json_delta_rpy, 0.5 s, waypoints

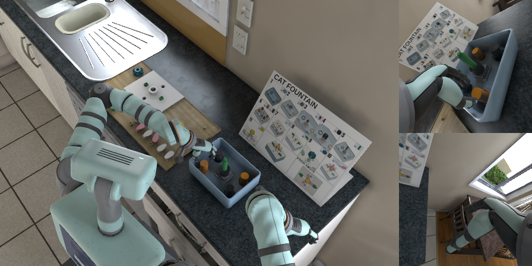R 365 -363 284, 0 0 -100, 64 -77 0, 81, tips 13 -10 103, 18 89 104, 3 90 105. L 477 58 84, 2 -1 -100, -82 57 -2, 35, tips 12 -16 105, 20 -62 106, 6 -63 105. Base. Camera -83 -455 1269, 43 41 -80, 69 -72 0

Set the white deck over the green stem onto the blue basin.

{"right": {"position": {"x": -0.1, "y": -0.2, "z": -0.1}}, "left": {"position": {"x": 17.4, "y": 55.0, "z": 23.4}, "rotation": {"roll": 0.1, "pitch": 0.1, "yaw": 1.8}, "grip": 0.63, "thumb": {"thumb_x": 0.0, "thumb_y": 8.1, "thumb_z": 0.0}, "index": {"index_x": 0.0, "index_y": -8.1, "index_z": 0.0}, "middle": {"middle_x": 0.0, "middle_y": -7.6, "middle_z": 0.0}}, "base": {"forward": 0.0, "left": 0.1, "turn_left": 0.0}}
